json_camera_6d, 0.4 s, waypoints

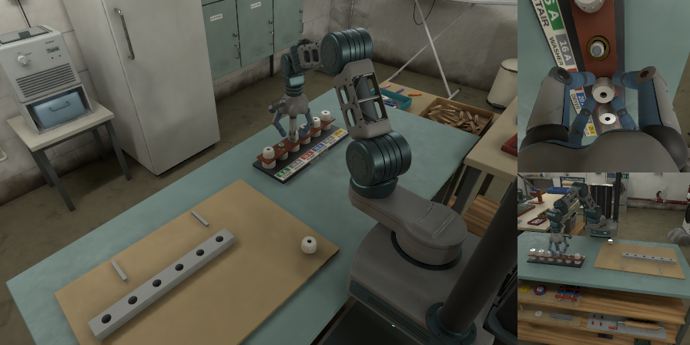R 125 -144 1245, 5 77 64, 12 -64 76, 46, tips 0 -33 157, 32 0 157, 0 32 157, -33 0 158. Base. Camera 771, -4 -77 -64
{"arm": {"position": [0.125, -0.144, 1.245], "rotation": [-0.991, -0.042, 0.125, 0.122, -0.638, 0.761], "gripper": 0.046, "thumb": [0.000, -0.033, 0.157], "index": [0.032, 0.000, 0.157], "middle": [0.000, 0.032, 0.157], "ring": [-0.033, 0.000, 0.158]}, "base": [0.000, 0.000, 0.000]}

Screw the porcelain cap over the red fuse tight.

{"arm": {"position": [0.125, -0.144, 1.245], "rotation": [-0.700, 0.480, -0.529, -0.713, -0.417, 0.564], "gripper": 0.046, "thumb": [0.000, -0.032, 0.157], "index": [0.033, 0.000, 0.157], "middle": [0.000, 0.032, 0.157], "ring": [-0.033, 0.000, 0.158]}, "base": [0.000, 0.000, 0.000]}
